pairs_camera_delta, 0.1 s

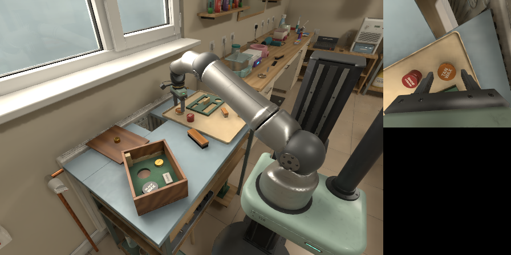R -70 -118 1130, 1 80 60, -53 -50 68, 68. Base. Camera 625, -1 -80 -60

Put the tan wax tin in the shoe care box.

position x=+1 y=+11 z=+7 | base forward=+0 left=+0 turn_left=+0.0
